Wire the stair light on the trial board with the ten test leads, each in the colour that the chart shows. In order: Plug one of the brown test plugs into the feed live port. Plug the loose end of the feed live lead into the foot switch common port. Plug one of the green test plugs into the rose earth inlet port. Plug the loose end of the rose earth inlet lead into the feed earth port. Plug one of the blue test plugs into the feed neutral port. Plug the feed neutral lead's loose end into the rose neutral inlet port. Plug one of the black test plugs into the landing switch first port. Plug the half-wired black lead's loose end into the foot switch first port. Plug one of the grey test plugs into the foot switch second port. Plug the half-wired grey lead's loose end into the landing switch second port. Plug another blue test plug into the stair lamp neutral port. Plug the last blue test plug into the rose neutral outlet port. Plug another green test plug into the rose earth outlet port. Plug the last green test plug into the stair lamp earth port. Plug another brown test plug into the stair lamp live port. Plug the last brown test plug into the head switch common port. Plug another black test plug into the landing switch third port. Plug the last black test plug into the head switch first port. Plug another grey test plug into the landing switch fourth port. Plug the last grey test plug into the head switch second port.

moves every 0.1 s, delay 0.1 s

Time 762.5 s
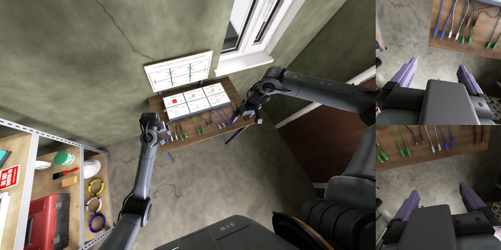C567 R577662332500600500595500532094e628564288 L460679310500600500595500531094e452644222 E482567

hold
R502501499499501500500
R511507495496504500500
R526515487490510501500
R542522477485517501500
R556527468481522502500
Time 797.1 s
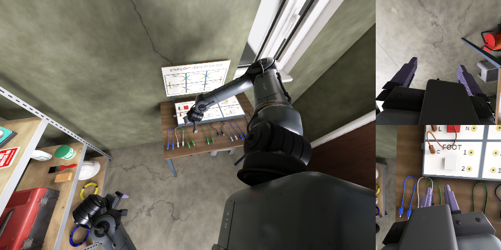C557 R503687376481594528591506541028e576573361 L418682248500600500536500593094e480647186 E431557

R536500479473504487500
R540502479473506488500
R542506480473507488500
R541512482473507488500
R535519486474505489500
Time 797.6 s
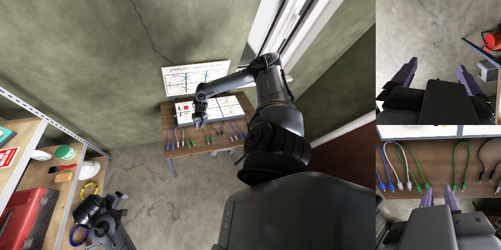C557 R526689364505597475596502529028e575575361 L418682248500600500536500593094e480647186 E431557

R528526490476503491500e480546499
R521528493479502493500e472549497
R512526497484501495500e465543496
R506520499490501497500e469531496
R502510501496500498500
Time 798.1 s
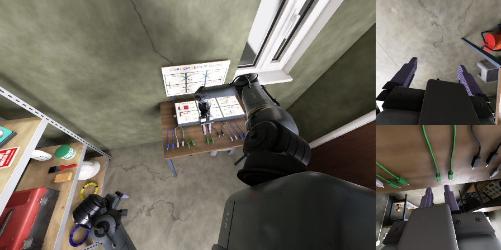C557 R536702361514581443597501524028e561597359 L418682248500600500536500593094e480647186 E431557

hold
hold
hold
R501510493e502499499
R503519486500501501500e504501499
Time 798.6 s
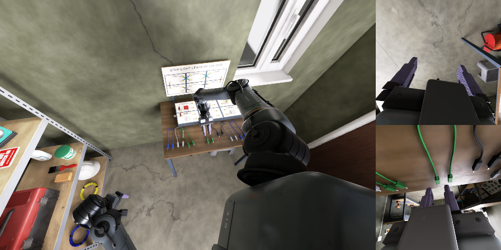C557 R536704361515580442597500525028e559598359 L418682248500600500536500593094e480647186 E431557

R503520484500501501500
R503518487501501500500
R502514490
R502511493
R501506496
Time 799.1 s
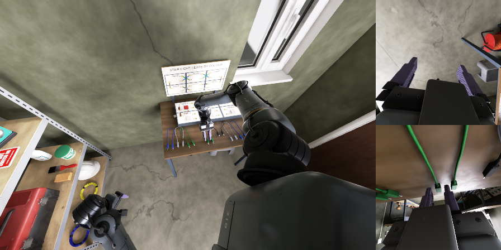C557 R538713354514581443597500524028e561601358 L418681248500600500536500593094e480647186 E431557

hold
hold
R500500500500500500472
hold
hold
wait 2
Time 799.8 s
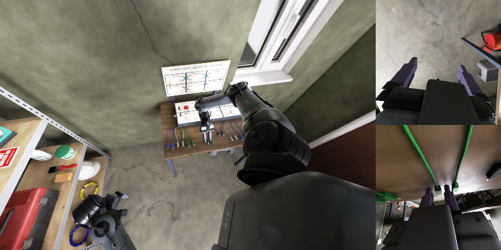C557 R538714353514581443597500523024e561601358 L418682248500600500536500593094e480647186 E431557

hold
hold
hold
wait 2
R500487501
R501473502501499502500
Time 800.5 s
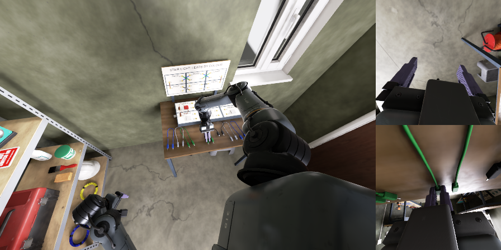C557 R538710353514581443597500524012e562599358 L418681248500600500536500593094e480647186 E431557

R502466505504497507500
R502464507507495512500
R502465509510495518500
R501467510513495522500
R502469509515495524500
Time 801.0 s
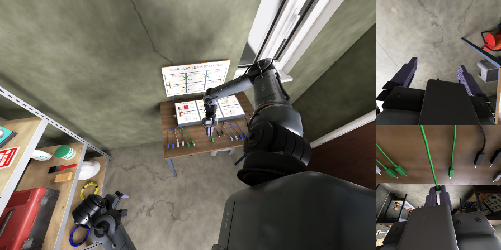C557 R539693357496590457592520534012e578569360 L418682248500600500536500593094e480647186 E431557

R501471509516495524500
R501470510518494522500e517449484
R501469512520492519500e517458482
R502469513521488515500
R502469513521484510500
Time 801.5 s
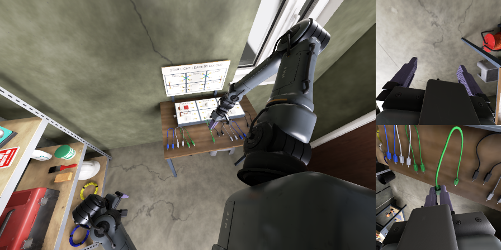C557 R540675364464593489571534561012e587541352 L418682248500600500536500593094e480647186 E431557

R500468514520481506500
R499467515519479504500
R499467516518479505500
R499467517517479507500
R498467518517480511500
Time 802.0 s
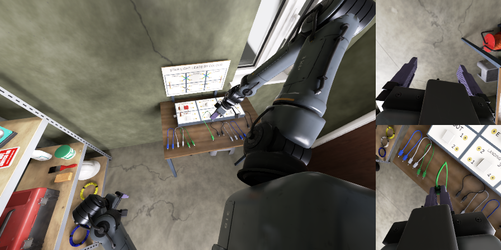C557 R539656372454589506537513592012e589526343 L418682248500600500536500593094e480647186 E431557

R497467517516482515500
R498473514513486514500
R498480511510490511500
R498489506506494506500
hold
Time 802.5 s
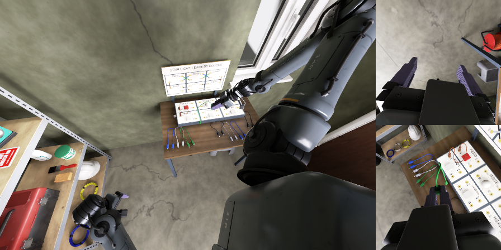C557 R538645378437577511517500599012e594523337 L418682248500600500536500593094e480647186 E431557

hold
hold
hold
hold
hold
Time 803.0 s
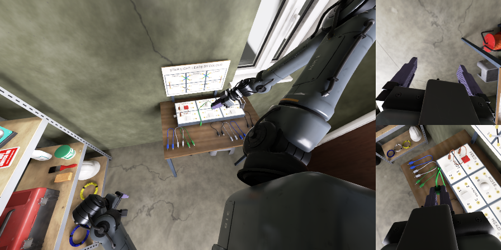C557 R538645378437577511517500599012e594523337 L418682248500600500536500593094e480647186 E431557

R499501500
hold
hold
hold
hold
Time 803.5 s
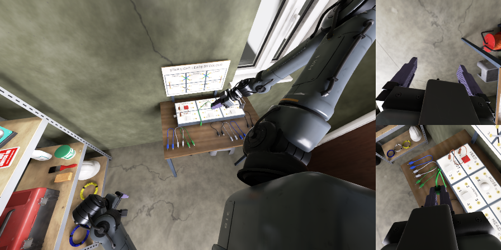C557 R538645378437577511517500599012e594524337 L418682248500600500536500593094e480647186 E431557

hold
hold
hold
hold
hold
hold
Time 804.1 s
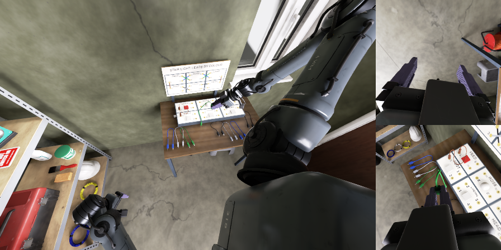C557 R538645378437577511517500599012e594524337 L418682248500600500536500593094e480647186 E431557

hold
hold
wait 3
R500514504500500502500
R499529508500500504500
R497538511500501504500
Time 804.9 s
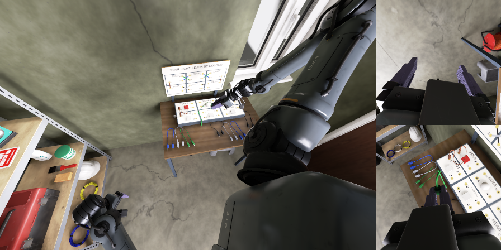C557 R538650379435575510517501599012e595530341 L418682248500600500536500593094e480647186 E431557

R496541515500502503500
R494541522498502501500
R491538530496503500500
R487533542496504499500
R484529551498505500500
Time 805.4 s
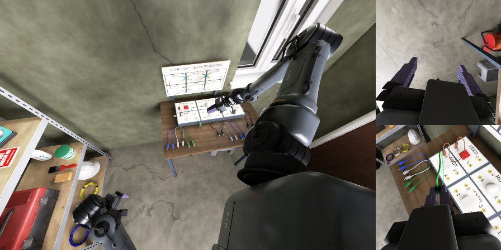C557 R534671392433573510520506598012e590554353 L418682248500600500536500593094e480647186 E431557

R482526555502506504500
R482525555506506508500
R485524553508507510500
R487521549508509511500
R499520537506513508500
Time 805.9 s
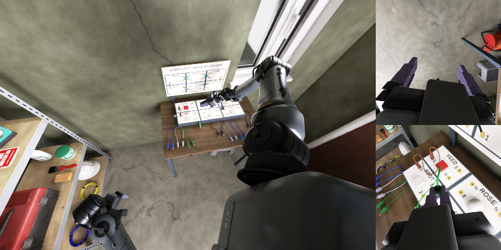C557 R524686424425562524532502595012e576584360 L418682248500600500536500593094e480647186 E431557

R514521525503516504500
R519520516502514501500
R514519508501509500500
R506513503
hold
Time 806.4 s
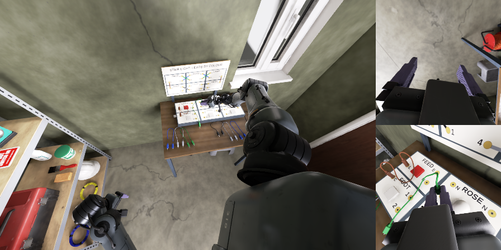C557 R530697432429558540549500587012e572598356 L418682248500600500536500593094e480647186 E431557

R501500501
hold
hold
R500505499
R500508499
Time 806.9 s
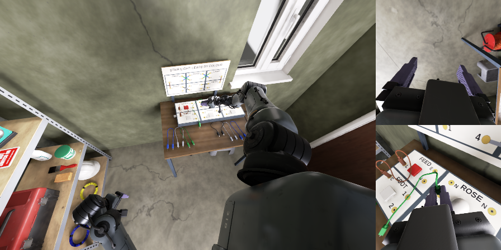C557 R530697432429559540549500587012e572600356 L418682248500600500536500593094e480647186 E431557

R500509499
R500508500
hold
hold
hold
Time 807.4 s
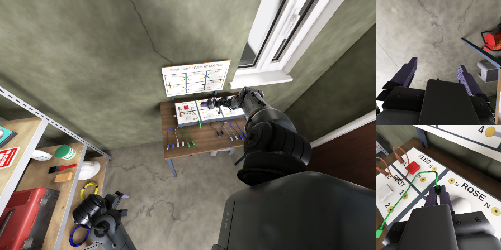C557 R530700432429558540549500587012e571604354 L418682248500600500536500593094e480647186 E431557

R500508499
R500513499
R500513499
R500514499500501499500
R500512499
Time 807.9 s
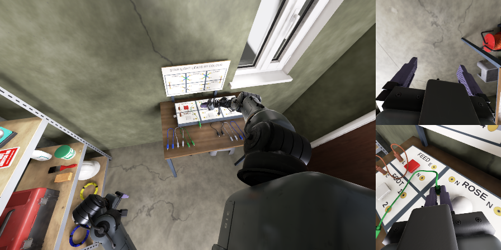C557 R530702432428557540549500587012e570611350 L418682248500600500536500593094e480647186 E431557

R500511499
R500507499
R500504499
R500503499
hold
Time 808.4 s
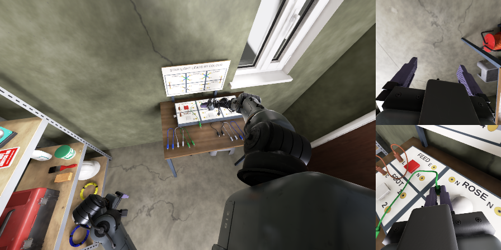C557 R530702432429557541550500587012e571609352 L418682248500600500536500593094e480647186 E431557

hold
hold
R501503499499500499510
R501503499499500499509
hold
hold
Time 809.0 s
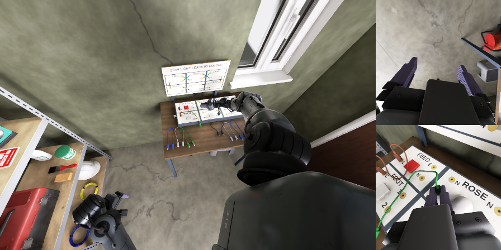C557 R530702432429557541549500587012e571609352 L418682248500600500536500593094e480647186 E431557

hold
R500501500
R504495499
R512487494
R515482488499501498507
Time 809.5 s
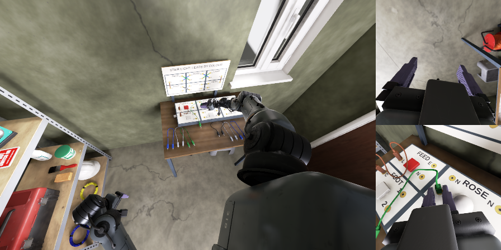C557 R531702431429558540550500587021e572604354 L418682248500600500536500593094e480647186 E431557

R513482482496503496500
R509485477493505495500
R503489470489508492500
R498491464487510489500
R493492460484511487500
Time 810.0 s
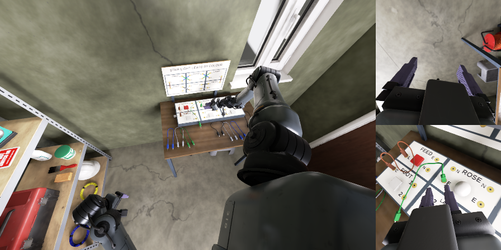C557 R536693419441570539559505581028e581573359 L418682248500600500536500593094e480647186 E431557

R491494459482512486500
R490496462481512485500
R490500467481512484500
R489503474482513484500
R489506478482514484500
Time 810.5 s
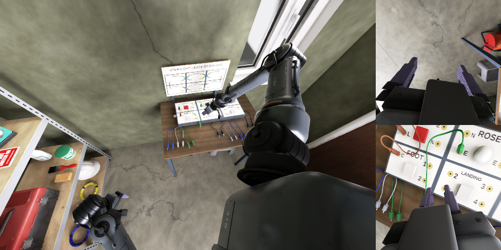C557 R532691399471593523577509563028e584563358 L418682248500600500536500593094e480647186 E431557

R488508481481514484500
R487510484481514484500
R488511487483513486500
R490511490486511488500
R493507493491507492500
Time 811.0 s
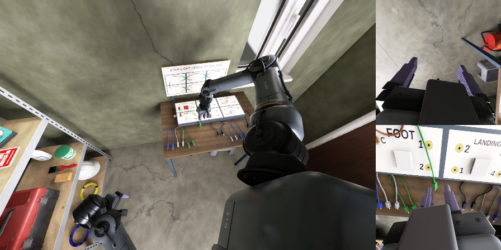C557 R526696389502600492592501538028e571579362 L418682248500600500536500593094e480647186 E431557

R496503496496503496500
hold
hold
R499500501500501499500
R497502501499506492500
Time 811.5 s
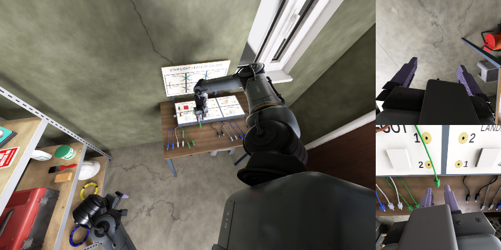C557 R525697388505599489593499535028e567582362 L418682248500600500536500593094e480647186 E431557

R494503502497511485500
R491504500496514481500
R492506499495514480500e432529493
R496511496496512482500e429525488
R499514496497510485500e430523479
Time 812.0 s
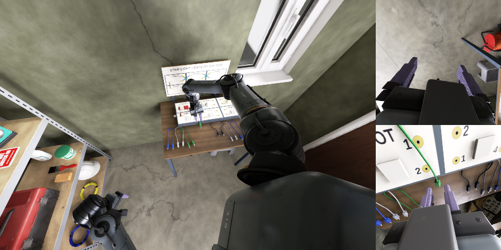C557 R522700388533592477594470514028e539596359 L418681248500600500536500593094e480647186 E431557

R503515497499506491500e451519482
R503513498501502497500e482511491
R508514498e498505497
R507513497500500500472e501504499
R502508497500500500500
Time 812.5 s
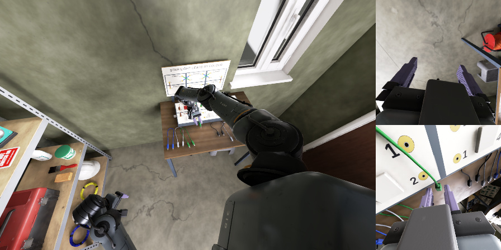C557 R524707387539588474592462509028e526603353 L418682248500600500536500593094e480647186 E431557

hold
R500500501
hold
hold
hold
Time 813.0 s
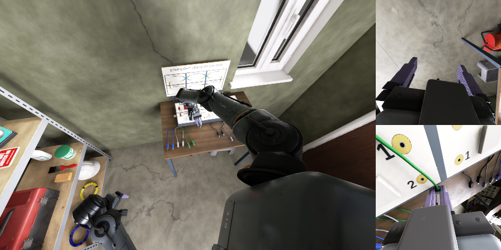C557 R524708386539588474592462509012e526603353 L418682248500600500536500593094e480647186 E431557

hold
R500487501501500500500
R499475503502499501500
R498469513507497504500
R496470520512495507500e546462518
R493474526517493511500e548464514
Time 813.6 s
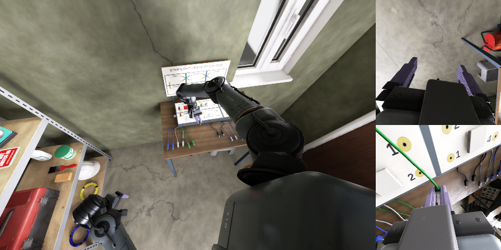C557 R523696391535593486594466509012e542589362 L418682248500600500536500593094e480647186 E431557

R491478530521491513500
R490481533522490514500
R489484535522491515500
R489488537524493514500
R489492538525495513500
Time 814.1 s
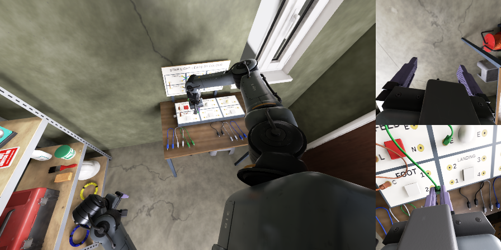C557 R518687408512596525598485514012e566577363 L418682248500600500536500593094e480647186 E431557

R489498539525496512500
R490503540525497511500
R490507540524497510500
R491510538521497508500
R492515534514497505500
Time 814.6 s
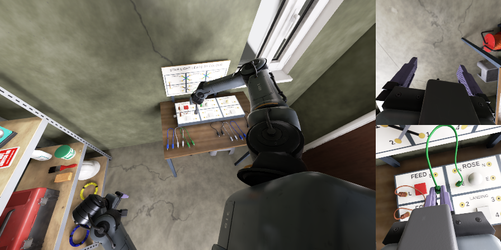C557 R512688432490573568599499517012e567580362 L418682248500600500536500593094e480647186 E431557

R494520529507498503500
R496521519
R498520509
R499513502
hold
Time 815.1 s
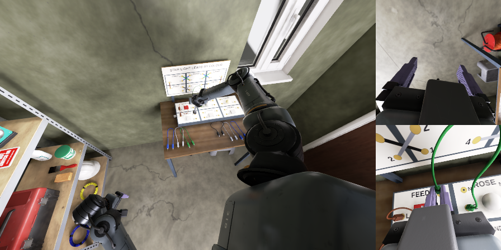C557 R510696441487568572598500518012e559589362 L418682248500600500536500593094e480647186 E431557

hold
hold
R499505500
R499509500
R499510499e490506500
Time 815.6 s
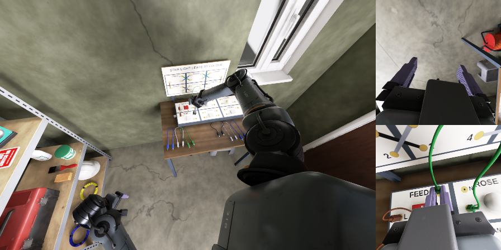C557 R510699441486568572598500518012e557590362 L418682248500600500536500593094e480647186 E431557

R500508500
R500505500
hold
hold
hold
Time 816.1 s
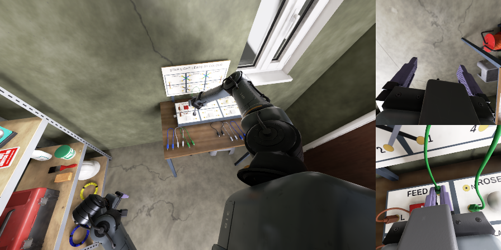C557 R510701441487568572598500518012e555591361 L418682248500600500536500593094e480647186 E431557

R500506500
R500511500
R500512500
R500513500
hold
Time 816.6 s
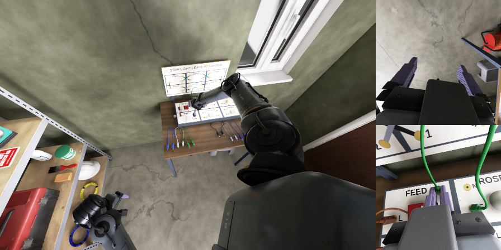C557 R510703441486567573598500518012e554593361 L418682249500600500536500593094e480647186 E431557

hold
R501507500498500499500
R501503500
hold
hold
hold
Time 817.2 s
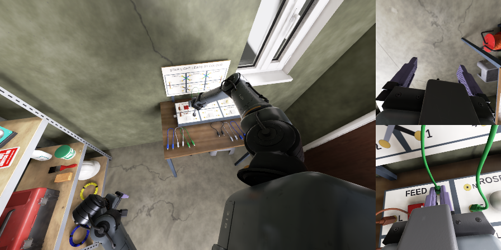C557 R510703441487568572598500518012e554593361 L418682248500600500536500593094e480647186 E431557

R500503500499500500510
R500503500499500500509
hold
hold
R500500500
hold
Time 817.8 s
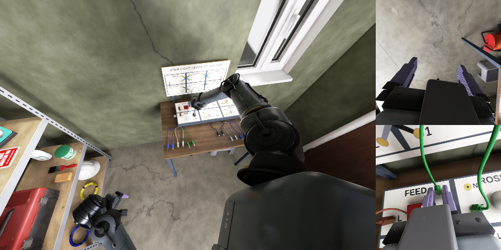C557 R510703441487569572598500518021e554593361 L418682248500600500536500593094e480647186 E431557

R501494495
R502486487
R504480479500500500507
R506478472499501500500
R507481463496501500500
